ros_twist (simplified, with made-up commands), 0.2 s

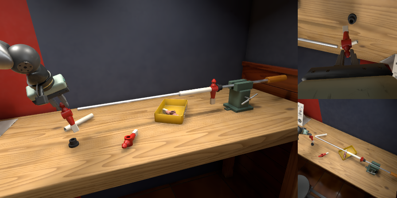R 554 -53 161, 55 -13 -83, -14 96 -25, 17. Base. Camera -100 -237 383, 92 -20 -35, -24 -97 -7

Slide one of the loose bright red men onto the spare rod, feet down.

twist: {linear: {x: 0.091, y: -0.036, z: 0.000}, angular: {x: 0.87, y: -0.47, z: -0.40}}
gripper: {position: 0.000}
cmd_vel: {linear: {x: 0.000, y: 0.000}, angular: {z: 0.00}}
